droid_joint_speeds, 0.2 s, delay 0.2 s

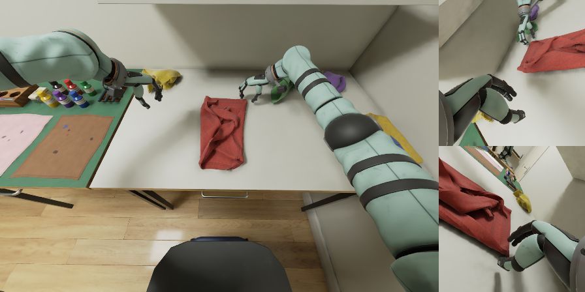R joints 85 30 -32 35 114 -84 -33, 720 -118 810, 0 15 -99, 40 91 13, 36, tips 13 15 104, 17 64 106, 3 64 105. L joints 107 81 -89 106 105 -51 32, 591 215 902, 0 0 -100, -83 56 0, 31, tips 12 -18 105, 18 -61 105, 4 -61 105. Torso joints 132. Base. Head 0 41. Camera 221 1 1222, 53 0 -85, 0 -100 0

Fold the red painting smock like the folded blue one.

[-0.01, 0.00, 0.00, 0.00, 0.00, 0.01, -0.01, 0.55, 0.000, 0.000, 0.000, 0.000, 0.000, 0.000, 0.000, 0.000, 0.000, 0.00, 0.00, 0.00, 0.00, 0.00, 0.00, 0.00, 0.62, 0.000, 0.000, 0.000, 0.000, 0.000, 0.000, 0.000, 0.000, 0.000, 0.000, 0.000, 0.000, 0.00, 0.00, 0.00]
